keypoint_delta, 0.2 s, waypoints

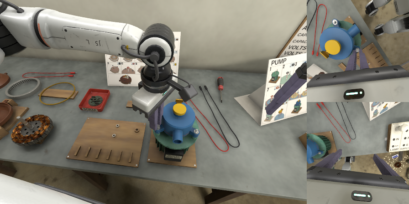R 374 281 205, 0 100 0, 93 0 -37, 128. L 7 377 247, 0 100 0, -59 0 -81, 12. Base. Head 15 48. Camera 560, 0 74 67, 100 0 0

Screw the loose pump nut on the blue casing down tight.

R501500500499499497500500501 L501500500496500495503500504 B500500500 E501500
